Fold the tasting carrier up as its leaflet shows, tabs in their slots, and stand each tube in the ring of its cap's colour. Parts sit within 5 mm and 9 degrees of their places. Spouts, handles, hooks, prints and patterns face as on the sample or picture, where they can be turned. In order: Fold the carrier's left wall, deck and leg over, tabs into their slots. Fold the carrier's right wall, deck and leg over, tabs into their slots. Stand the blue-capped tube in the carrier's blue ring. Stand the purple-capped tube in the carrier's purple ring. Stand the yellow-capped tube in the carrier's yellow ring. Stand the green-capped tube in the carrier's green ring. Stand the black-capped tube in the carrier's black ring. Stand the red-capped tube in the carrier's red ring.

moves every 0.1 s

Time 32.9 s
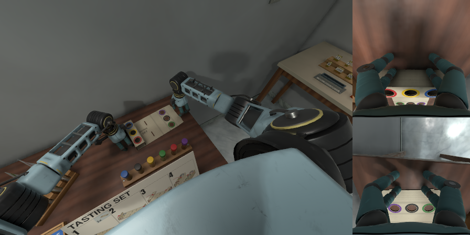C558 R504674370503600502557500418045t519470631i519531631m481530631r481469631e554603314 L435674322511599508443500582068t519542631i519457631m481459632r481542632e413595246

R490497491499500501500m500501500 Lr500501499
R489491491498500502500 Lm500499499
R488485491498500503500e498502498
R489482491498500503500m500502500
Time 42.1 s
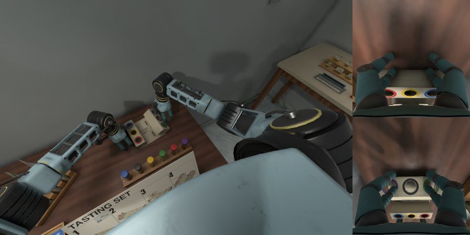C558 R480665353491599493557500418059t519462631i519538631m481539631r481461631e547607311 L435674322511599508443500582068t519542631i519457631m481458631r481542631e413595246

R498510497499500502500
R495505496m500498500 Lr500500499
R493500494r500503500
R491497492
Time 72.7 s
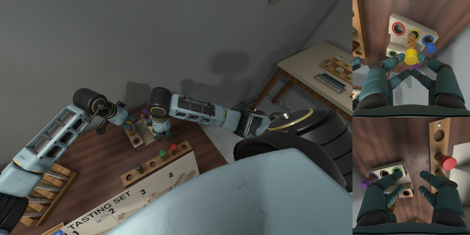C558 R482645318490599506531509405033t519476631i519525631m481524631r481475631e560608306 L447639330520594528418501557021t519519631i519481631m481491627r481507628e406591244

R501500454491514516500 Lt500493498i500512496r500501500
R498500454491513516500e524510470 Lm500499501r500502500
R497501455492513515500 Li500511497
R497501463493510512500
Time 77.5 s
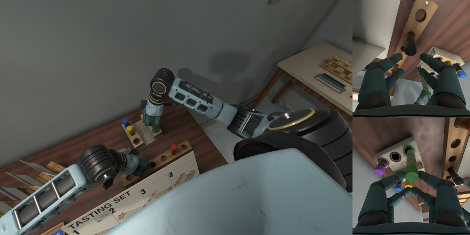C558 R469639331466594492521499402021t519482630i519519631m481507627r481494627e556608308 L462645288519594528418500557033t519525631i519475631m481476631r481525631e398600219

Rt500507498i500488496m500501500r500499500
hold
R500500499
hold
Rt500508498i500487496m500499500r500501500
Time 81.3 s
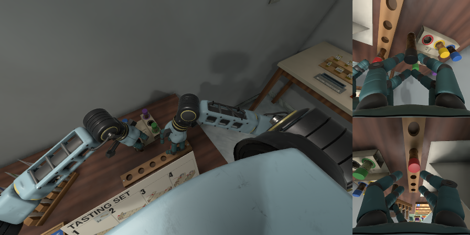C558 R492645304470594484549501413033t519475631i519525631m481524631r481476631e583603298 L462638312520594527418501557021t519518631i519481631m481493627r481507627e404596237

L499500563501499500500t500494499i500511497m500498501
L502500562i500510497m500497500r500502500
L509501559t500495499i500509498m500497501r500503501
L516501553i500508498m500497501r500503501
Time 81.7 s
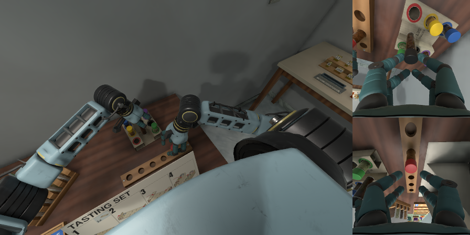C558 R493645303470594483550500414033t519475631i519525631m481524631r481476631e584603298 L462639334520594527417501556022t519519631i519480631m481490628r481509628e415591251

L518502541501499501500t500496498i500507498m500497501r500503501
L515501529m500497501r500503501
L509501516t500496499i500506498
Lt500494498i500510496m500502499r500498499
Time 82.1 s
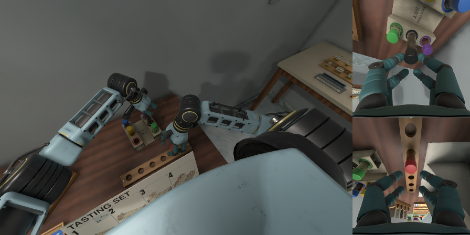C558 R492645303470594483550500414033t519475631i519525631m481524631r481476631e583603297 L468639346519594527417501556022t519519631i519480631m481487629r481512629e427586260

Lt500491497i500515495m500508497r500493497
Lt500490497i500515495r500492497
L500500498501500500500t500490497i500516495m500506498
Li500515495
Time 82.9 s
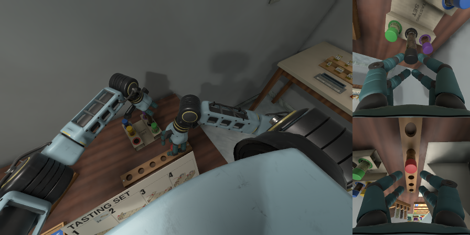C558 R492646303470594483550500414033t519475631i519525631m481524631r481476631e583603298 L468640346519594528417500556021t519518631i519480631m481491628r481508628e427587260

R499507499 L499511498t500495499i500509497m500498501r500502501
R500509499 L499514499t500494499i500510497
R500511499 L500518499t500494498
R500511499 L500522499i500509497m500499500r500501500
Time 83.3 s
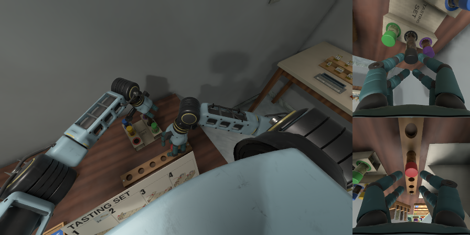C558 R492649303470594483550500414033t519475631i519525631m481524631r481476631e583603297 L468645346519594528417500556022t519518631i519481631m481490629r481510629e428588260

R500509499 L500523498t500495499i500507498m500498501r500502501
R500507499 L499520498t500496499m500497501r500503501
L499512498
hold
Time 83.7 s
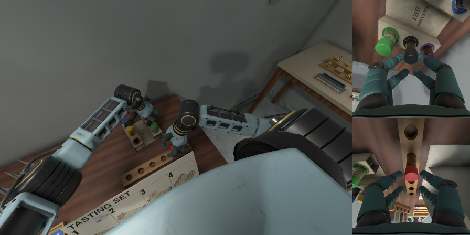C558 R492652303470594483550500414033t519475631i519525631m481524631r481476631e583604296 L468652346519594528417500556022t519519631i519480631m481487630r481512629e431590259

L500501498i500506498
hold
hold
Rt500505500i500495500m500495500r500504500 L500498499t500497499i500506499
R500498499 L500497499t500499500i500502500
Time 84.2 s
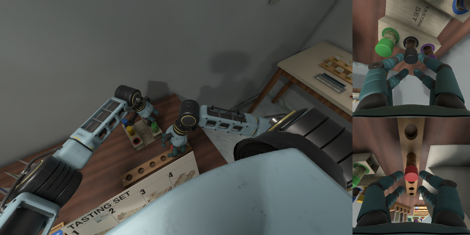C558 R492652303470594483550500414028t519478631i519523631m481522631r481478631e583604296 L468652346519594528417500556022t519519631i519480631m481487630r481513629e431590259

Rt500505500i500495500m500495500r500504500 L500491499t500501500i500499500m500499500r500501500
R500497499t500504500i500495500m500496500r500504500 L498484497t500503500i500497500m500497500r500503500
R500492498t500506498i500490497m500491497r500508498e498502500 L490477490t500505499i500495499m500494500r500506500
R499484498t500512495i500481492m500483493r500517493e497501502 L479476482500501500500t500505500i500495500m500491501r500509501
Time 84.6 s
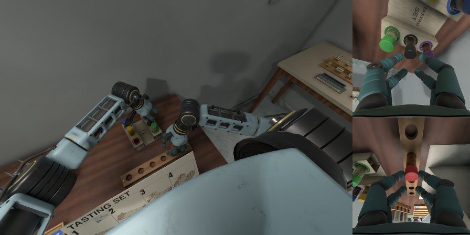C558 R492650303470594483550500414022t519481631i519520631m481514630r481485630e583603296 L466647345519594528417500556030t519523631i519476631m481483630r481516630e428589259

R496472499t500515494i500475489m500479491r500521491e493501506 L466481472500502500500t500503500i500498500m500492501r500508501
R489464501500502500500t500513495i500478491m500487494r500513494 L458487465500503500500r500506501
R474469507500505500500t500514495m500493497r500507497 L453492461500504500500m500497501
R458481511500508500500t500512496i500480492m500495498r500505498 L452494460500504500500
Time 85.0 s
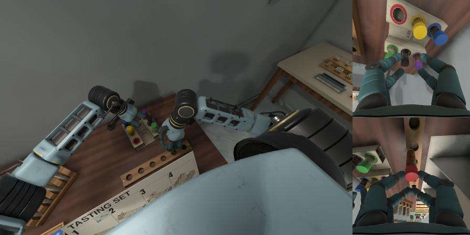C558 R487640305470594484547500412021t519482630i519519631m481506626r481494626e579605299 L453642334520594529419499558033t519525631i519475631m481477631r481523631e413591250

R446493515500510499500i500482493m500496499r500504499 L451494459499504500500
R441498516500511500500t500511497i500483494m500497499r500503499 L451494460499504499500m500499500
R440500517500512500500t500510497i500484494m500498499r500502499 L451494459499504499500
R441500516501512501500t500509497m500499499r500501499e440508505 L452495459499504500500
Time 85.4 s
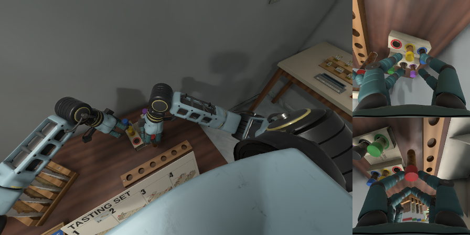C558 R468639311468594487535499406021t519482631i519519631m481506627r481493627e559610304 L436640320521594528421500562033t519525631i519475631m481476631r481524631e399592235

R444500516501512500500t500508497i500486495m500499500r500500501 L454494461
R448500515501511501500t500508498i500487496m500501501r500499501 L458495464499503500500
R457500512501509501500 L466495471500503500500
R468501509501507501500t500508498i500488496 L475497478
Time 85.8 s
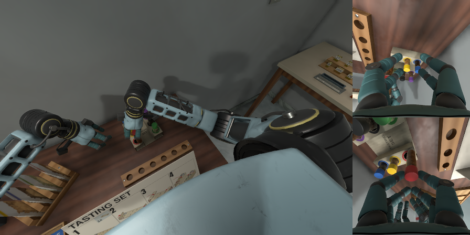C558 R451639316467594491524500403021t519482631i519519631m481507628r481492628e542611305 L423638309522594527424499565033t519525631i519475631m481475631r481524631e391589222

R483501505t500507498i500489496m500501500r500499500 L486498487
Rt500506498i500490497m500503501r500497501
Rt500505498i500492497m500504501r500496501
Rt500505499i500492498
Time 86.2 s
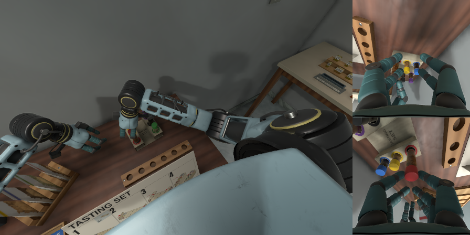C558 R447639317467594493522500402022t519481631i519520631m481510629r481489629e537610306 L420638307522594527424500565033t519525631i519475631m481475631r481524631e389588218

R501499500t500506498i500490497m500501500r500499500
Rt500508498i500487496m500496499r500504499
Ri500486495m500495498
Rt500508497
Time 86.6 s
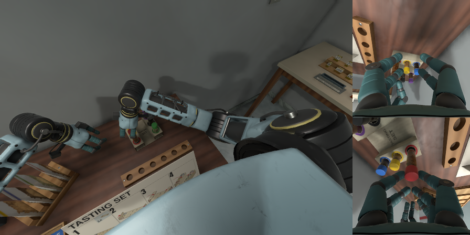C558 R447639317467594493522500402021t519482631i519519631m481507628r481491628e537610306 L420638307522594526424500565033t519525631i519475631m481475631r481524631e389588218

Ri500487496m500499500r500501500
Rt500506498i500489497m500502501r500498500
Ri500490497m500503501
Rr500498501
Rm500501500r500499500
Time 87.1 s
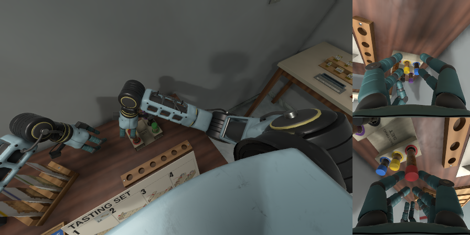C558 R447639317467594493522500402022t519482631i519520631m481509628r481490628e537610306 L420638307522594526424500565033t519525631i519475631m481475631r481524631e389588218

Rt500507498i500487496m500499500r500501500
R501502499m500498499r500502499
R502505499i500486495
R502509499i500487496
R502512500
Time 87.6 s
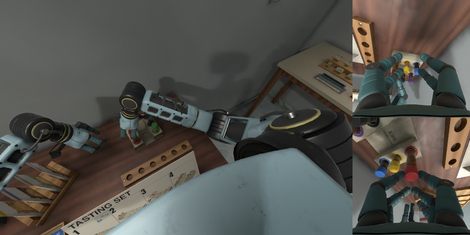C558 R448641317467594493522500402021t519482631i519519631m481508627r481491628e538611305 L420638307522594526424500565033t519525631i519475631m481475631r481524631e389588218

R501516499
R501521499
R501524499
R501523499
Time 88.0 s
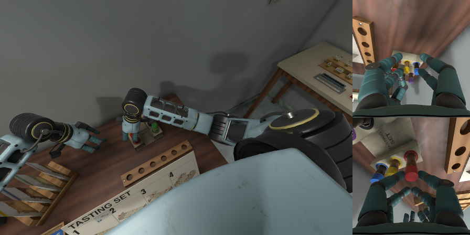C558 R447649317467594493522500402021t519482631i519519631m481508627r481491628e539612304 L420638307522594526424500565033t519525631i519475631m481475631r481524631e389588218

R501516500
R501509499
hold
hold
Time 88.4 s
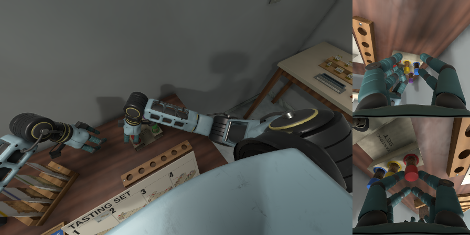C558 R447652317467594493522500402021t519482631i519519631m481508627r481491628e540612303 L420638307522594526424500565033t519525631i519475631m481475631r481524631e389588218

hold
R501498500t500505498i500491497
R501497500t500502499i500497499
R501492500t500499500i500501500m500501500r500499500
R502486500t500497500i500503500m500503500r500497500
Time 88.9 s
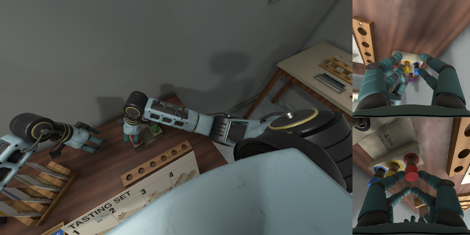C558 R448651317467594493522500402024t519480631i519521631m481508627r481491628e540612303 L420638307522594526424500565033t519525631i519475631m481475631r481524631e389588218

R507477504t500495500i500505500m500506501r500494501
R515471509t500494500i500505500m500511502r500489502e506496507
R527473518t500497501i500502500m500512503r500489503e516496508
R537479524t500499500m500510502r500491502 L502500500
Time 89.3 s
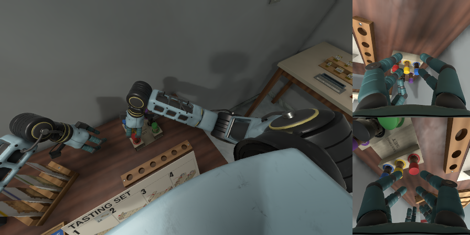C558 R453642321466594493521501402034t519475631i519525631m481519630r481481630e542611305 L420638307522594526424500565033t519525631i519475631m481475631r481524631e389588218

R542484527m500506502r500494502
R541487526m500504501
R533490521
R524493515
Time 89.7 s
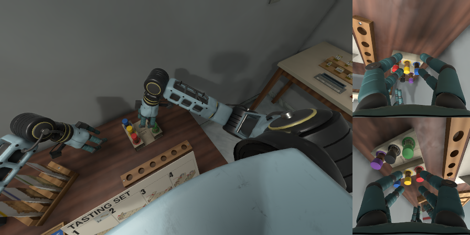C558 R466638330466594493521500402033t519475631i519525631m481524631r481477631e552609308 L420638307522594526424500565033t519525631i519475631m481475631r481524631e389588218

R513496508r500499500
hold
hold
hold
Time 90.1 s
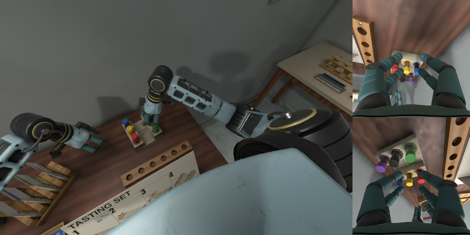C558 R468637331466594493522500402033t519475631i519525631m481524631r481476631e555608309 L420638307522594526424500565033t519525631i519475631m481475631r481524631e389588218

hold
hold
hold
hold
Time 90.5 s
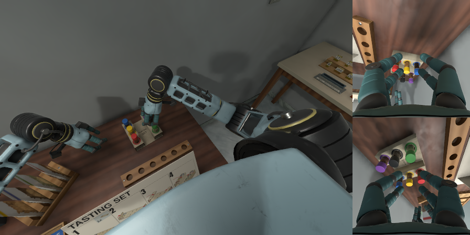C558 R468637331467594493522500402033t519475631i519525631m481524631r481476631e555608309 L420638307522594526424500565033t519525631i519475631m481475631r481524631e389588218

R502499500t500499500i500501500m500502500r500498500
R508498504t500489500i500511500m500512500r500489500
R516497509m500511500r500489500
R529495518
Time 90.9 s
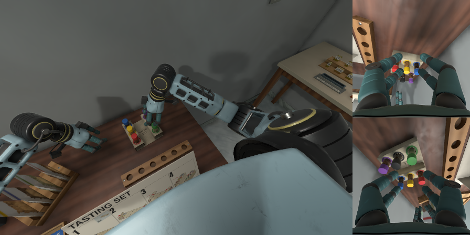C558 R471636333466594493521500402051t519466631i519533631m481533631r481467631e557607309 L420638307522594526424500565033t519525631i519475631m481475631r481524631e389588218

R539493525e526492501
R546492530
R547492530
R540494525
